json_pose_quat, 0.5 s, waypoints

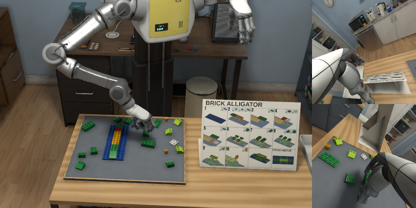R 450 -260 60, -1 0 -100, 66 75 0, 24, tips 15 22 122, 17 79 124, 7 47 80, -11 43 71. L 578 96 552, 0 0 -100, -100 0 0, 104, tips 9 10 133, 25 -112 135, 6 -113 135, -11 -113 131. Base. Camera 1781 -711 1222, -76 29 -58, 36 93 1
{"right": {"position": [0.450, -0.260, 0.060], "rotation": [0.003, -0.354, -0.935, 0.001], "gripper": 0.024, "thumb": [0.015, 0.022, 0.122], "index": [0.017, 0.079, 0.124], "middle": [0.007, 0.047, 0.080], "ring": [-0.011, 0.043, 0.071]}, "left": {"position": [0.578, 0.096, 0.552], "rotation": [0.000, 0.708, -0.707, -0.001], "gripper": 0.104, "thumb": [0.009, 0.010, 0.133], "index": [0.025, -0.112, 0.135], "middle": [0.006, -0.113, 0.135], "ring": [-0.011, -0.113, 0.131]}, "base": [0.000, 0.000, 0.000]}

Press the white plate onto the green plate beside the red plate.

{"right": {"position": [0.533, -0.132, 0.043], "rotation": [0.000, -0.501, -0.866, 0.000], "index": [0.016, 0.079, 0.123], "middle": [0.007, 0.046, 0.079], "ring": [-0.011, 0.043, 0.072]}, "left": {"position": [0.578, 0.098, 0.552], "rotation": [0.001, 0.708, -0.707, -0.002]}}
